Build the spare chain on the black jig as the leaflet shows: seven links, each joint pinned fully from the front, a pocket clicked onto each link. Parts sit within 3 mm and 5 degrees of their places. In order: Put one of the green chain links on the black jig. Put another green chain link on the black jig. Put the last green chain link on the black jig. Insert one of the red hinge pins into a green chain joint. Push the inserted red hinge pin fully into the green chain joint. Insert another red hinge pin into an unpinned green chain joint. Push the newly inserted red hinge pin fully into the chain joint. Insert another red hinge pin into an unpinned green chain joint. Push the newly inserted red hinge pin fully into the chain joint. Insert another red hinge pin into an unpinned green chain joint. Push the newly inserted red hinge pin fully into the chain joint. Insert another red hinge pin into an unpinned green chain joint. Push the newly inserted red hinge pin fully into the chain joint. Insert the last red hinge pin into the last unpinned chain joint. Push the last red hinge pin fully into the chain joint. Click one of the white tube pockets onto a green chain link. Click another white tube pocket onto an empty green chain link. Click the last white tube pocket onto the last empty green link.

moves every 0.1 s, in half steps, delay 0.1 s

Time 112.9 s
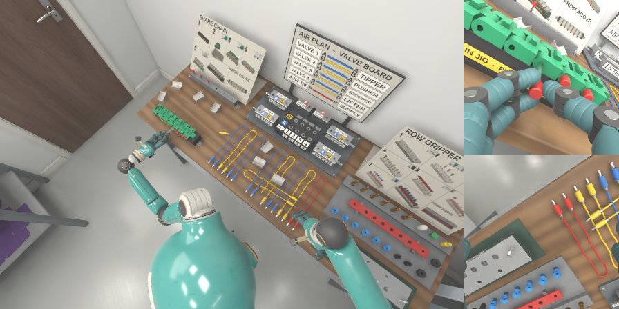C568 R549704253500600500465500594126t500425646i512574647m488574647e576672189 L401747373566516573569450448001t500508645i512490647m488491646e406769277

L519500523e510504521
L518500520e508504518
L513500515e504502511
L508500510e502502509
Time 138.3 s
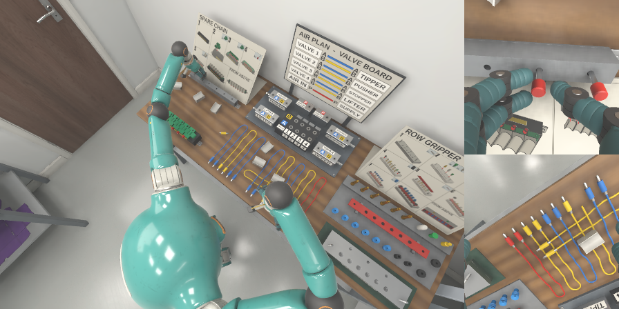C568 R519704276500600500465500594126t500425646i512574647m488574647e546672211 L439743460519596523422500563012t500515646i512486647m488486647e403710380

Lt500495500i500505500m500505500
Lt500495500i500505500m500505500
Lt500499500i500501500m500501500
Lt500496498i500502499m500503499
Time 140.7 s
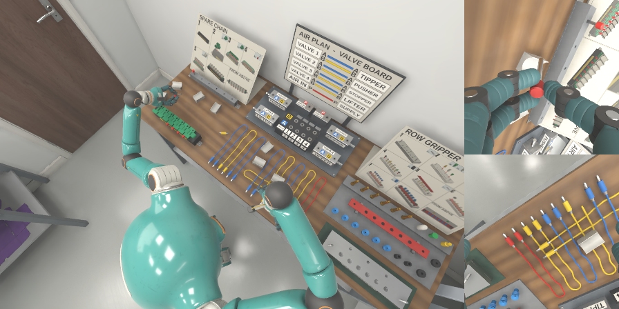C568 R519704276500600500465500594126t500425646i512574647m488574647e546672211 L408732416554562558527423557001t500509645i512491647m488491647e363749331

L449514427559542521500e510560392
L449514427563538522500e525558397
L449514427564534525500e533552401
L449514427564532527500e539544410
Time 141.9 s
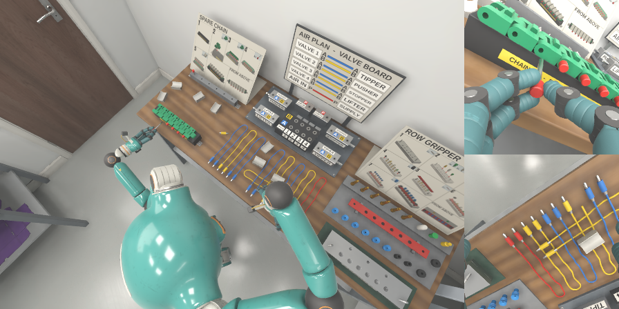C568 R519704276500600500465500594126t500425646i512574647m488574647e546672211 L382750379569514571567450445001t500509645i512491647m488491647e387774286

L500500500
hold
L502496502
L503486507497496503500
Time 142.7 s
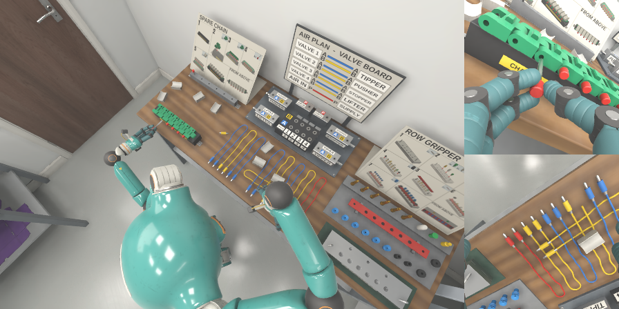C568 R519704276500600500465500594126t500425646i512574647m488574647e546672211 L383747380566518573570450449001t500509645i512491647m488491647e385773286

L500500500500498500500
L502502502
L503502505
L505500505
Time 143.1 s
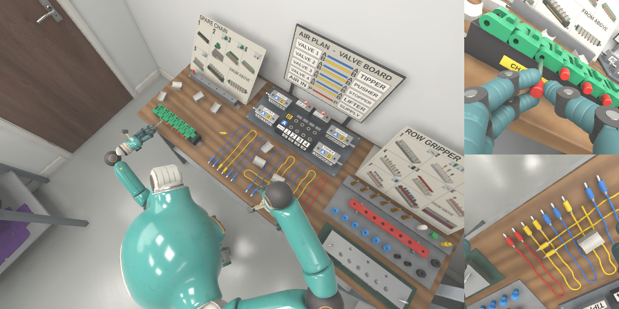C568 R519704276500600500465500594126t500425646i512574647m488574647e546672211 L383747381565518573570450450001t500509645i512491647m488491647e386773287

L505500505
L505500505
L505500505
hold
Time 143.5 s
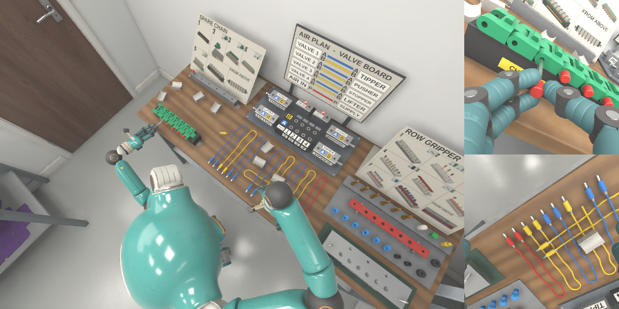C568 R519704276500600500465500594126t500425646i512574647m488574647e546672211 L384747382565518573570450450001t500509645i512491647m488491647e386773287

L500500502
hold
L500500500
L502500500
L505500505e508506510
L511500513e509508514
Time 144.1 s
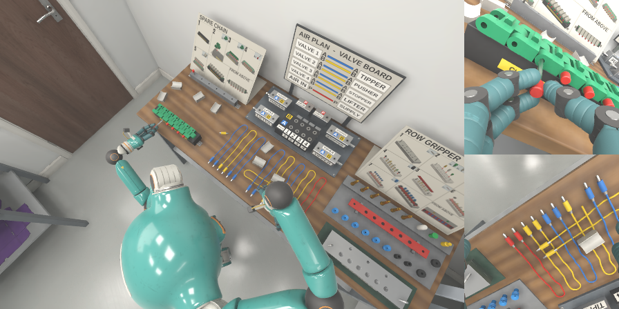C568 R519704276500600500465500594126t500425646i512574647m488574647e546672211 L384747383565518573570450450001t500509645i512491647m488491647e386774288

L518500520
L521500525
L519500525
L518500522
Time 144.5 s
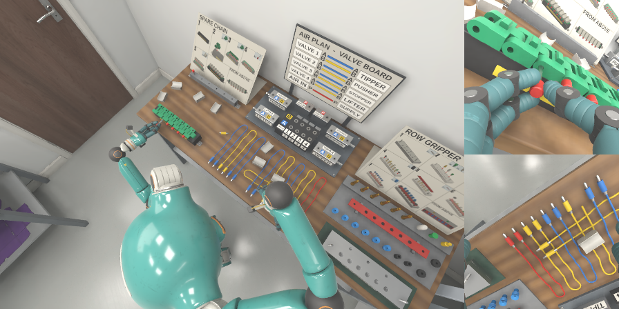C568 R519704276500600500465500594126t500425646i512574647m488574647e546672211 L388747387566518573570450450001t500509645i512491647m488491647e387775292

L513500515
L508500510
hold
hold
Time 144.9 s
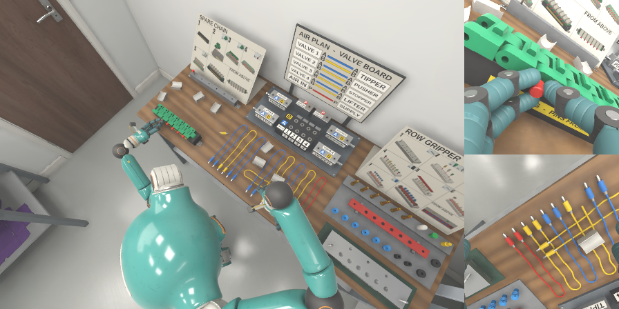C568 R519704276500600500465500594126t500425646i512574647m488574647e546672211 L391747390565518573570450450001t500509645i512491647m488491647e388775294

L500500500
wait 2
Lt500499499i500500499m500500499
L498500498t500509500i500491500m500491500
Lt500516500i500485500m500485500
Lt500515500i500485500m500485500
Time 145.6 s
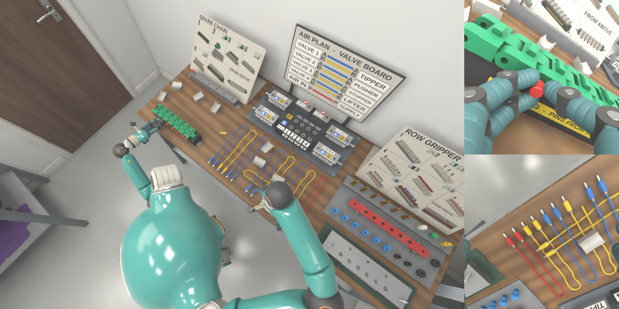C568 R519704276500600500465500594126t500425646i512574647m488574647e546672211 L391747390565518573570450450005t500511645i512489646m488489646e388775293

Lt500509500i500491500m500491500
hold
hold
L498500498
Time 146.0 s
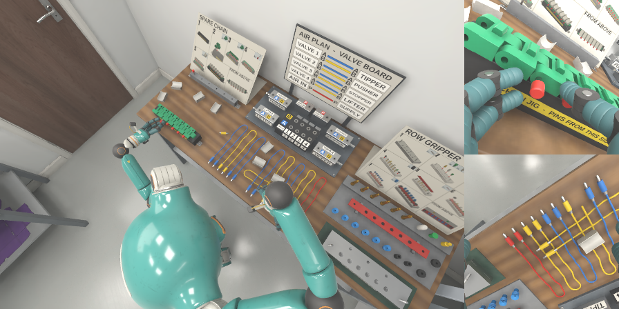C568 R519704276500600500465500594126t500425646i512574647m488574647e546672211 L390747390565518573570450450033t500525645i512475646m488475646e388775293

L494500492
L489500487
L487500485
L487500485
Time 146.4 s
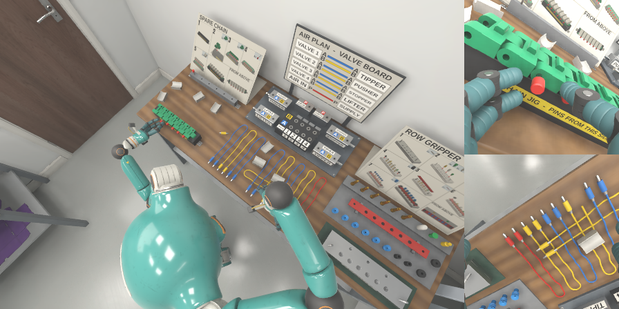C568 R519704276500600500465500594126t500425646i512574647m488574647e546672211 L389747388565518573570450450033t500526645i512475646m488475646e387775291

L492500490
hold
hold
L518500486e519508490
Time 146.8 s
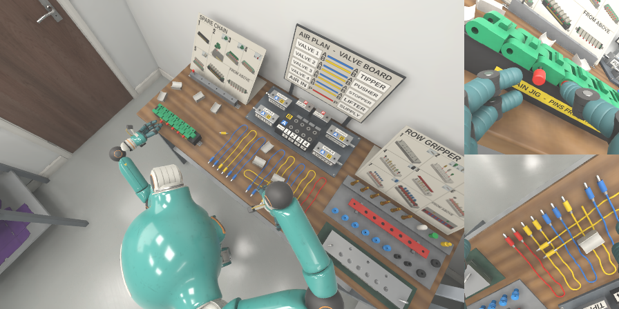C568 R519704276500600500465500594126t500425646i512574647m488574647e546672211 L387747386565518573570450450033t500526645i512475646m488475646e387774290

L531498472e536514486
L527498481e528512494
L516500502
L508500510
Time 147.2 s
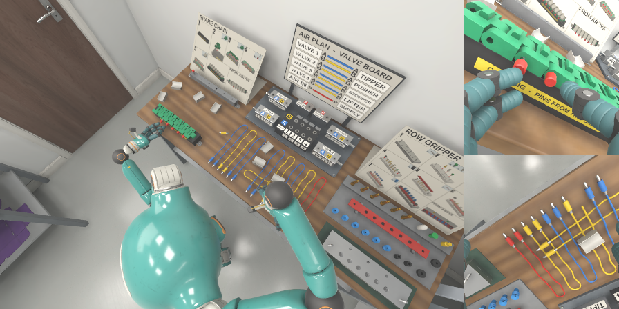C568 R519704276500600500465500594126t500425646i512574647m488574647e546672211 L392747383565518574571450450033t500526645i512475646m488475646e392777289

L508500510
L508500508
L508500508
L505500507
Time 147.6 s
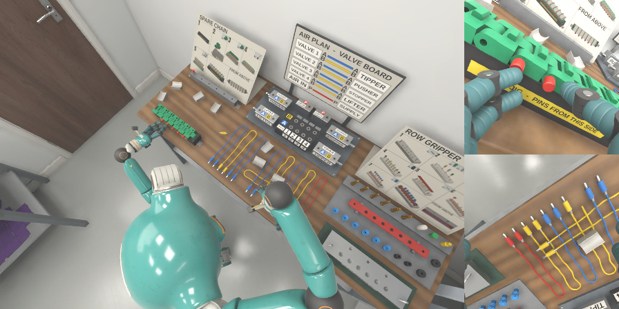C568 R519704276500600500465500594126t500425646i512574647m488574647e546672211 L394747385565518574571450450033t500526645i512475646m488475646e392777290

hold
Li500500501
hold
L502496500t500497500i500502501m500504500
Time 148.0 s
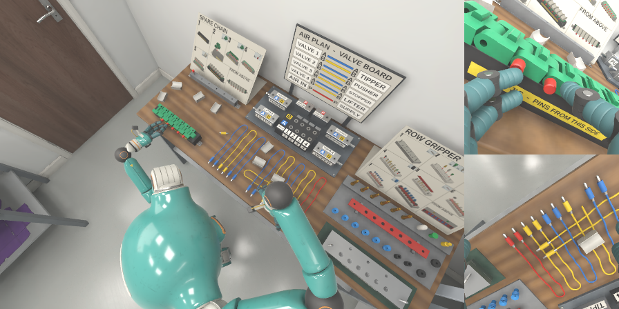C568 R519704276500600500465500594126t500425646i512574647m488574647e546672211 L394747385565518574571450450033t500526645i512476646m488475646e392777290

L494484490t500496500i500503501
L487466485498500498500t500498500i500501500m500502500
L493448503484496490500t500490497i500508498m500508498
L509436531465490482500t500482494i500514496m500514496
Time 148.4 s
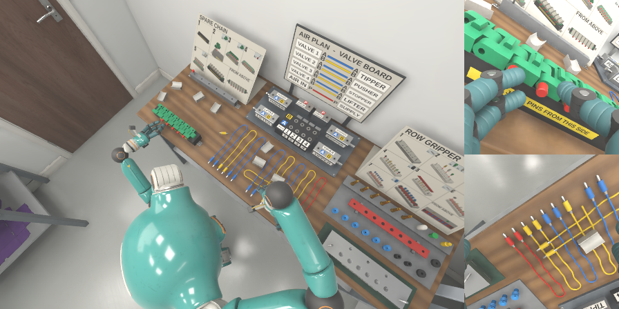C568 R519704276500600500466500594126t500425646i512574647m488574647e546672211 L393740384565520574570445454024t500521645i512478646m488479646e387774291

L523452554450484474500t500499500i500502500m500501500e435468561
L528476566442478468500t500508503i500496502m500495502e447468572
L530488568438472468500e455468574
L530494568438468468500e462464580
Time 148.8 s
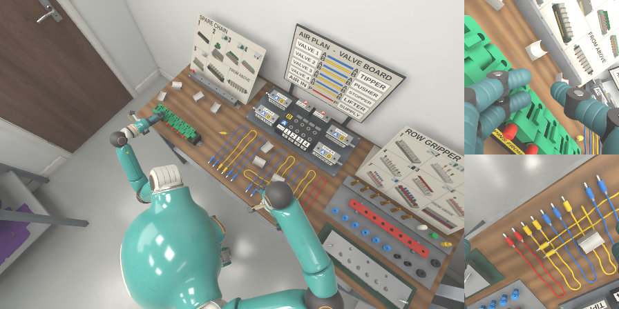C568 R519704276500600500465500594126t500425646i512574647m488574647e546672211 L398733398560537571558419493022t500520645i512481646m488481646e374767306

L529496570440464468500e472464586
L529498570442460468500
L529498570443458469500
L529498570445456471500
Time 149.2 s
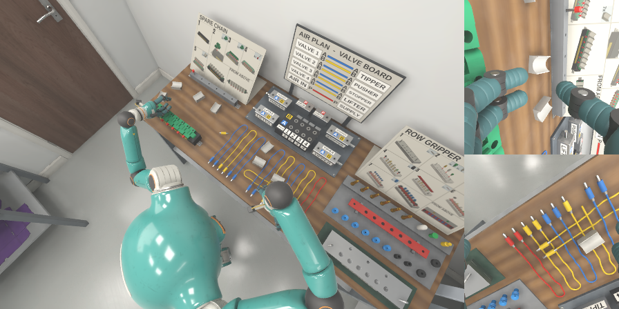C568 R519704276500600500465500594126t500425646i512574647m488574647e546672211 L405733413551554567532416544025t500522645i512480647m488480647e369758326

L529498570446452474500e513458597
L529498570450448474500
L531498571452446475500
L531496571454444477500e515436579
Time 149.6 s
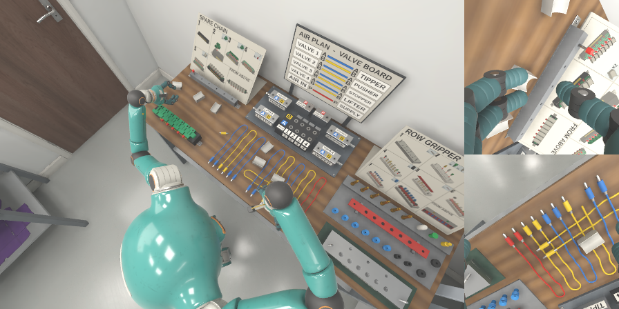C568 R519704276500600500465500594126t500425646i512574647m488574647e546672211 L411733429540570559492438578025t500522645i512480647m488480647e373748347

L531498571456442478500e518432574
L530498568457440480500e522428568
L531498571461438481500e530426566
L531498571463436483500
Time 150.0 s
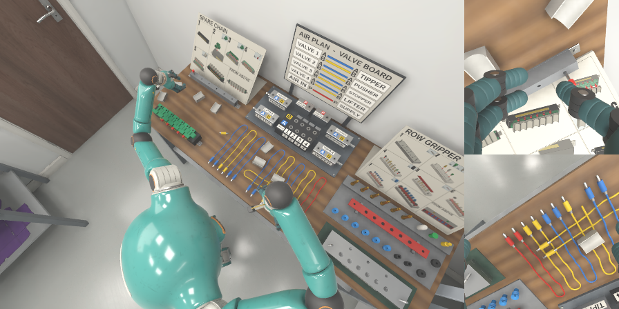C568 R519704276500600500465500594126t500425646i512574647m488574647e546672211 L418732444527583549448470580025t500522645i512480647m488480647e378732363

L531500573464434486500
L531500571468434489500
L530500566474438490500
L530500560477442493500
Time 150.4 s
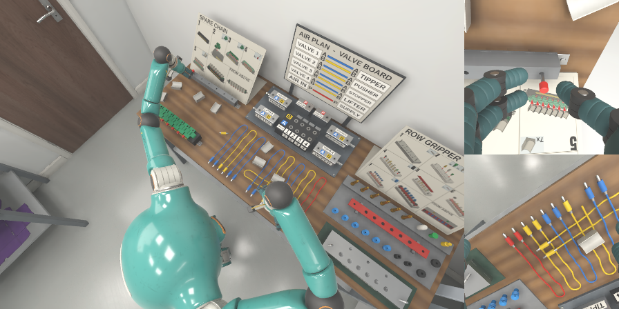C568 R519704276500600500465500594126t500425646i512574647m488574647e546672211 L424733460514592537413494550025t500522645i512480647m488480647e394716376

L525512553480448496500
L523530544486456497500
L517542533492468498500
L509542516496484499500
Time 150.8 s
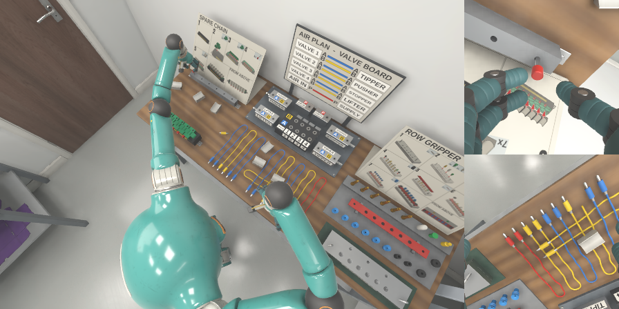C568 R519704276500600500465500594126t500425646i512574647m488574647e546672211 L428738469505596529402500518025t500522645i512480647m488480647e410704382

L503536505
L500520500
L500506500
hold
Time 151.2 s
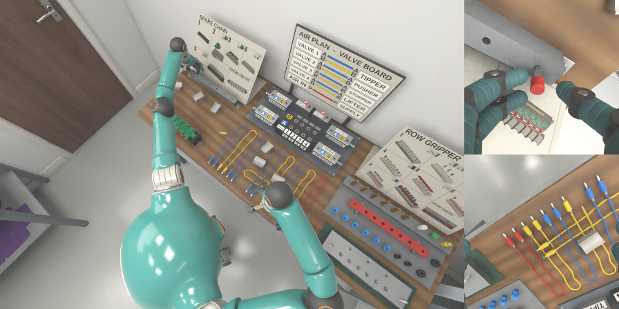C568 R519704276500600500465500594126t500425646i512574647m488574647e546672211 L428743469505596528401500516025t500522645i512480647m488480647e410706382

hold
hold
L501502496t500497500i500503500m500503500
L501502494502500500500t500495500i500506500m500505500
Lt500495500m500505500
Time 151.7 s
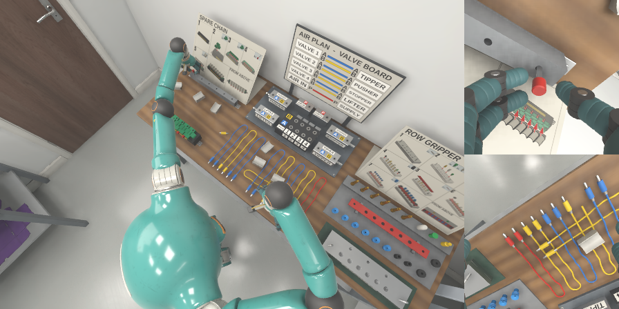C568 R519704276500600500465500594126t500425646i512574647m488574647e546672211 L428743469505596529401500516022t500521645i512481647m488481647e410707382

L500500498t500495500i500506500m500505500
Lt500495500i500506500m500505500
Lt500495500i500506500m500505500
Lt500495500i500506500m500505500
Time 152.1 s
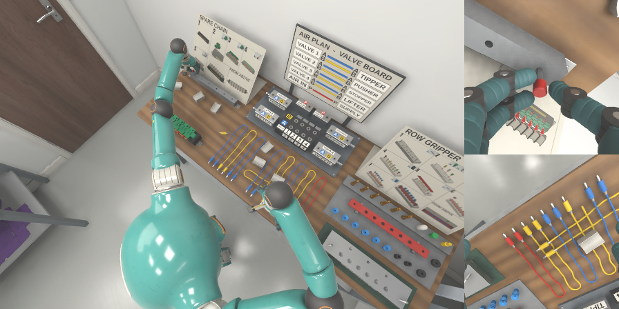C568 R519704276500600500465500594126t500425646i512574647m488574647e546672211 L428743469505595529401500516008t500513645i512489647m488488647e408708382

Lt500495500i500506500m500505500
Lt500499500i500503500m500501500
Lt500497498i500503498m500503498
Lt500493496i500504497m500506497
